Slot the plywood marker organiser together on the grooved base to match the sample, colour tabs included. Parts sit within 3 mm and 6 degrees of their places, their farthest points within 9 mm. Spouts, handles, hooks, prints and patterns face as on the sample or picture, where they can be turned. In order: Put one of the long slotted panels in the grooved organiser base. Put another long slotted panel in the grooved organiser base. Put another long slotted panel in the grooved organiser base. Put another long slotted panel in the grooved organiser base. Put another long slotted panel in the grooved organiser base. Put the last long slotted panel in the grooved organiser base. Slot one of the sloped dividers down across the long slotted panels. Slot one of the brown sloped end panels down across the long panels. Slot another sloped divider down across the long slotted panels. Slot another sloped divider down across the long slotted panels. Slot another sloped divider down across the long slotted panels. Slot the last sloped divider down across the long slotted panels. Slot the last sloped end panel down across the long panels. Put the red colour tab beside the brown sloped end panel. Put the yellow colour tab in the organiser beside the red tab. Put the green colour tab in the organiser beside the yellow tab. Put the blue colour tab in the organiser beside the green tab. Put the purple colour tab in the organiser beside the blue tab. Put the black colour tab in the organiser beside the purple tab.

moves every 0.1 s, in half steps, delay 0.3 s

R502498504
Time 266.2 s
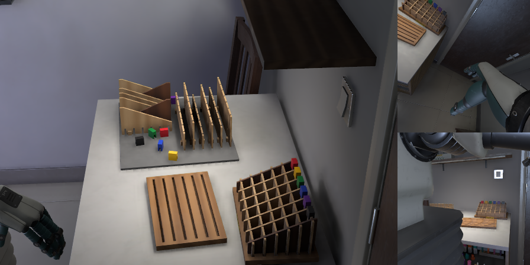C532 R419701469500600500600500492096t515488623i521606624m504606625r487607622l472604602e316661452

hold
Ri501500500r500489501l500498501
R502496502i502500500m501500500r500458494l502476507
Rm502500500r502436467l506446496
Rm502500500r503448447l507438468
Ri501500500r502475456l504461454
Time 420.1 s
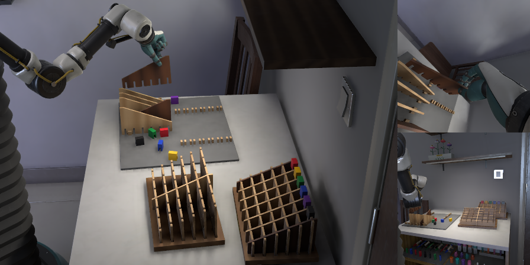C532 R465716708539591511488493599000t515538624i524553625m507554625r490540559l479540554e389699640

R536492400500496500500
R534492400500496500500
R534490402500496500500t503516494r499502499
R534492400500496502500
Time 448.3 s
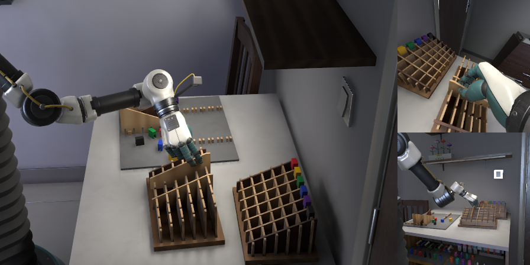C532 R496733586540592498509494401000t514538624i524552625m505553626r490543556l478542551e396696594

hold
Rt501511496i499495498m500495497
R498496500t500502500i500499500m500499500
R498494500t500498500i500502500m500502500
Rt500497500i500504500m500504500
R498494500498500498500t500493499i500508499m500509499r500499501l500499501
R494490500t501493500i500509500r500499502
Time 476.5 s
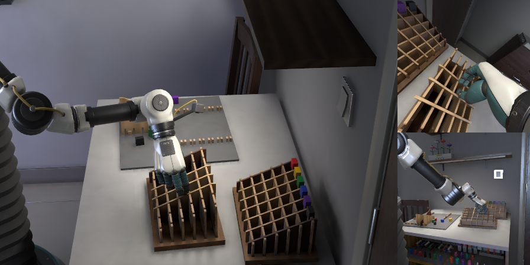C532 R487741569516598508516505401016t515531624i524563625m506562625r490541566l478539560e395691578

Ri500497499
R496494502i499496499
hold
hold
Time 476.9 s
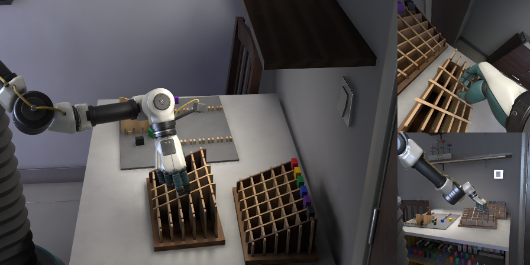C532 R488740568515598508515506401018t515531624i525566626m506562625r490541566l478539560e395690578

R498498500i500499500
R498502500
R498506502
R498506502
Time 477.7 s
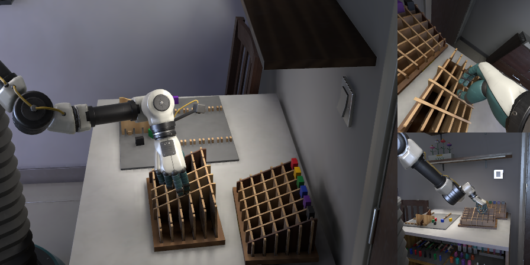C532 R488741568516598508515505401015t515531624i524561625m506562625r490541566l478539560e395691578

R498524504i500503501
R500498502500500500500
Ri501505502
Ri501505501
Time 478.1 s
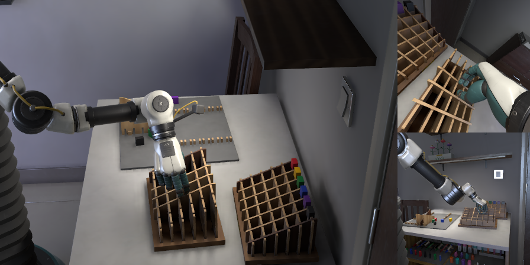C532 R488742567517598507515504401014t515531624i523559624m506562625r490541566l478539560e395691579

R500500504i501504501
hold
Ri501504502
R500498504i501504502
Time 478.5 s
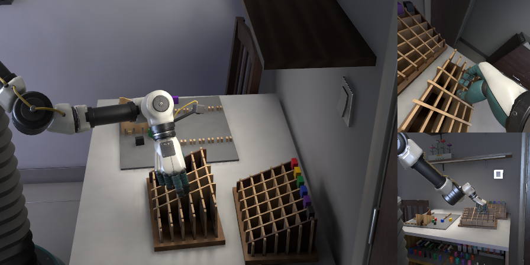C532 R488741568517598507515504401015t515531624i523561625m506562625r490541566l478539560e395691578

R500478502
R500450504500498500500i501504501
R491436522500482498500i500500499
R478440551500462498500i500498499
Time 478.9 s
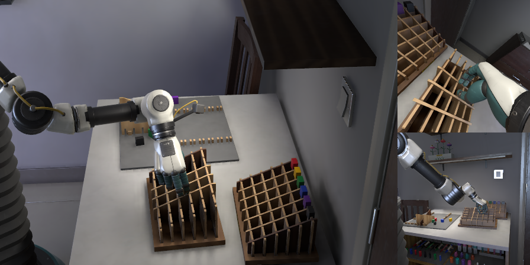C532 R488740568517598507515505401017t515531624i524564626m506562625r490541566l478539560e395690578

R467460573500446496500i500497499
R462480588500436496500
R460494596502430496500
R462498596504430496500
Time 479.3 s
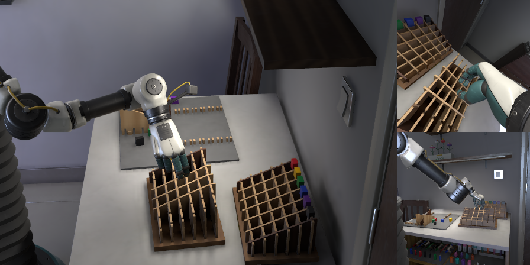C532 R485729577517598510537504407016t515531624i524563626m506562625r490541566l478539560e391688567

R464498596504428494500
R464498594504430494500
R464498596506430496500
R466498598506428496500
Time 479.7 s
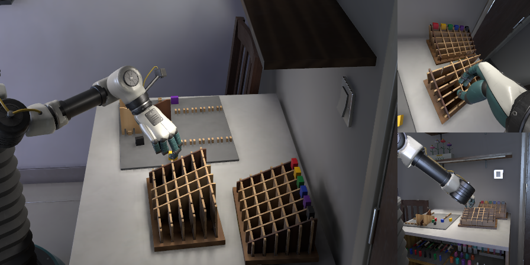C532 R477729597513597519578502437016t515531624i524562625m506562625r490541566l478539560e383687558

R466498598506428498500
R466498598506430498500
R466498598508430498500
R466498600508428498500
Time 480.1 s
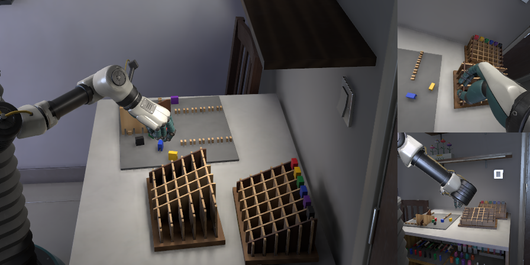C532 R469729617503597526599501483016t515531624i524562625m506562625r490541566l478539560e380688557

R466498598508430500500
R466498600508430500500
R468498599506430500500
R468498599506430502500
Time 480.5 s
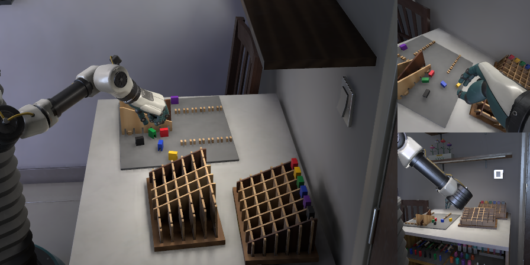C532 R461729637490595529594500534016t515531624i524562625m506562625r490541566l478539560e380694564

R466496600506428502500
R466496600506430502500
R466498598506430504500
R464498600504430504500
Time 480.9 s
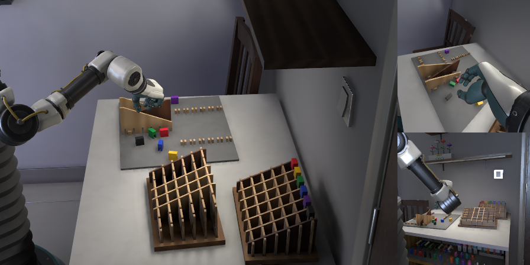C532 R454729657475594524565498576016t515531624i524562625m506562625r490541566l478539560e385701584

R464496600504430504500
R462496600504430504500
R469512575502446502500
R480528547500466500500
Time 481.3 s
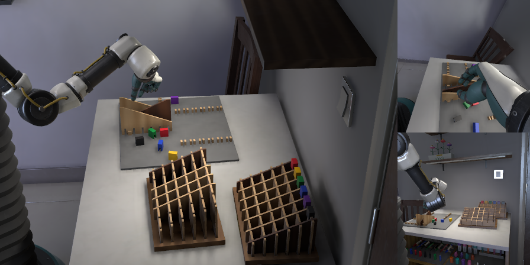C532 R447730678463592511520496598016t515531624i524562625m506562625r490541566l478539560e392700612

R489526518500484500500
hold
R498500498
hold
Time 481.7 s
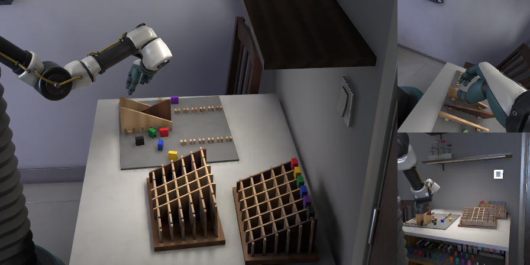C532 R442734689460591501491495600016t515531624i524562625m506562625r490541566l478539560e396693629

hold
hold
hold
hold
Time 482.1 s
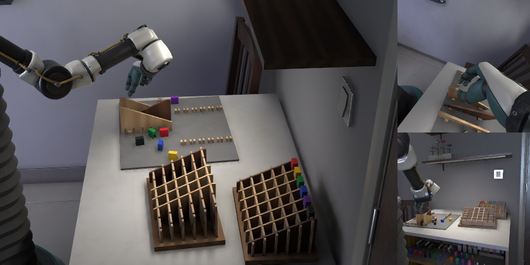C532 R442734689460592501491495600016t515531624i524562625m506562625r490541566l478539560e395694629

hold
R496518498
R496538498500500498500
R496542498
R498532500
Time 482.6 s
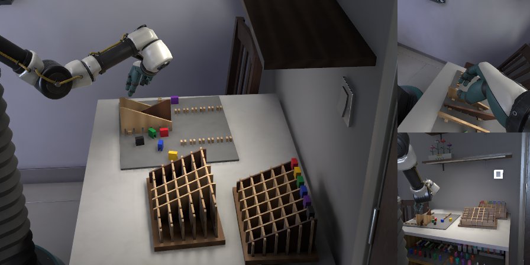C532 R442735689460592501492495600016t515531624i524562625m506562625r490541566l478539560e395694629

R498518500
hold
hold
hold
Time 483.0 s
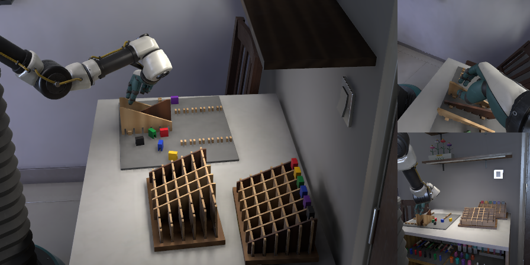C532 R442743689460592501492495600016t515531624i524562625m506562625r490541566l478539560e395694630

Rt500504500i500495500m500495500
R498498500
Rt500504500i499495500
R498500502t500504500i499494500m500495500
Rt500504500i500495500m500495500
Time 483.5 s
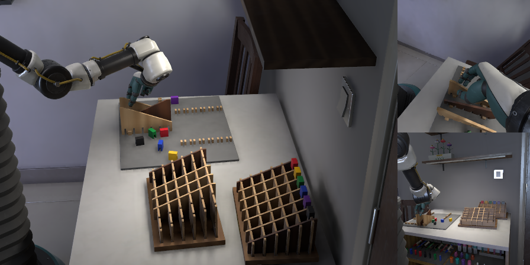C532 R442744688461592501492495600012t515533624i524560626m506560625r490541566l478539560e395694630

R496498500t500504500i500494500m500495500
R496498500t500501500i500498500m500499500
R496500498t500508497i499496498m500498498r500500499l500500499
Rt501514495i498494497m499495497r500500497l501500497
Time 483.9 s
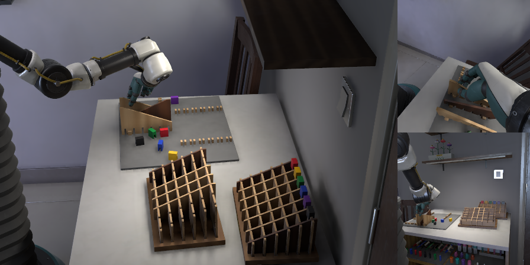C532 R442744689461592501492495600003t515537625i524554626m506555626r490541566l478539560e395694630

R498496500t502518493i498492496m499493496
R498482500t502516494r500500497
R498466500t502516494i498491496m500492496r500500497l501500498
R496444500l500500498
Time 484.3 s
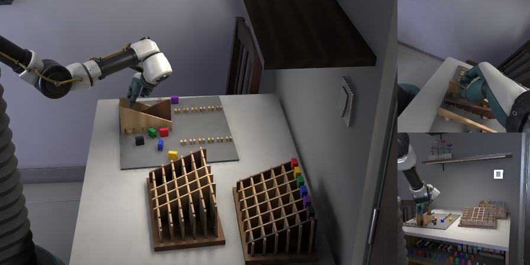C532 R442745689461592501492495600001t515538624i524553626m506554625r490541564l479539558e395694630

R496424500r500500497l500500498
R496404500r500500497l500500498
R498396500
R498406500r499501497l500501498
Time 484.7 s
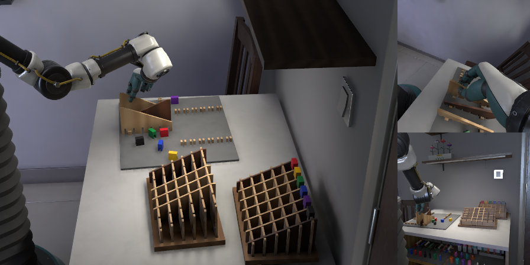C532 R442737689461592501492495600000t515538624i524553625m507554625r491540561l479539555e395694629

R498428500
R496458500
Rr500501499l500501499
hold
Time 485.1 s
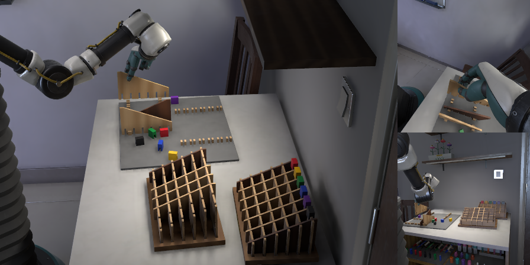C532 R442718688461592501492495600000t515538624i524553625m507554625r490541558l479540553e398692628

hold
R507492484500516500500t503517494r500502499l500501499
R517488465500534500500
R526490443500550500500
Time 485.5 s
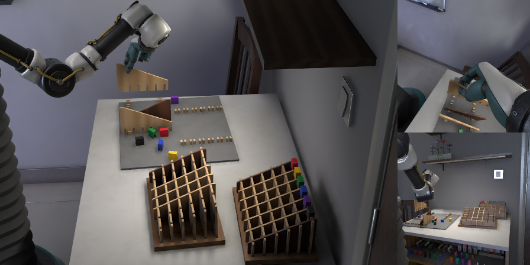C532 R442714688461592501492495600000t515538624i524553625m507554625r490542556l478541552e398692628

R531494433500562500500
R535494428500566500500
R535494428500568498500
R535494430498568498500
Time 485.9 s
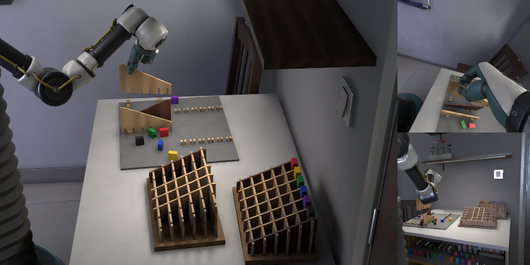C532 R447713680462592511519496598000t516538624i524553625m507554625r490543556l478542551e396697611

R533496431498568500500
R533494433500568500500
R533494431500568500500
R533494431500568500500
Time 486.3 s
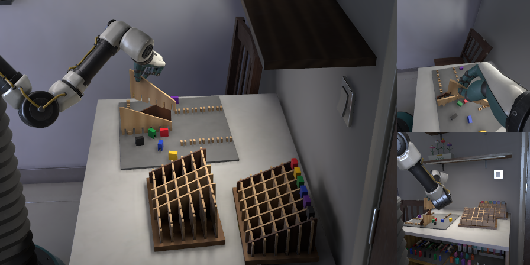C532 R455712666473592527563496577000t516538624i524553625m507554625r490543556l478542551e391698588

R533496433500568500500
R533496433498568500500
R535496432498570500500
R535494434498570500500
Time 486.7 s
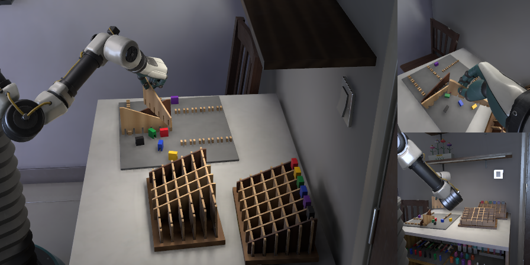C532 R463712651489592537592495538000t516538624i524553625m507554625r490543556l478542551e386695574

R535496434498570502500
R535496434498568502500
R535498434498568502500
R535498434498570502500
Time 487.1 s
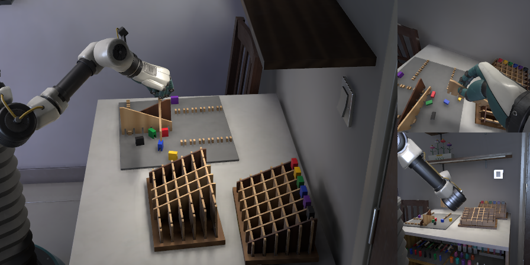C532 R471711636508592537599496489000t516538624i524553625m507554625r490543556l478542551e384696572

R535496436498570502500
R535496436498570502500
R537496436498570502500
R535498436498570502500
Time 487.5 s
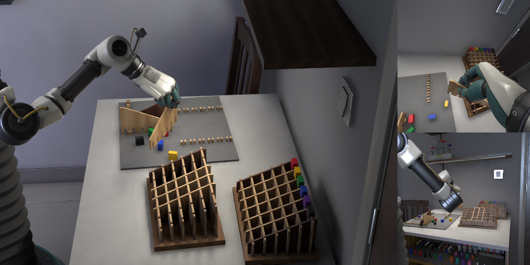C532 R480711622524592529582496443000t516538624i524553625m507554625r490543556l478542551e387698580

R535498436498570502500
R535500438500568502500
R532504445500562502500
R521518465500542502500
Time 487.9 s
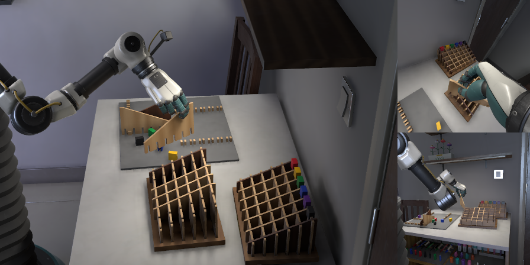C532 R488710607535593514545497411000t516538624i524553625m507554625r490543556l478542551e394697591

R507526484500522502500
R500518494
R496504498
Rt504517494
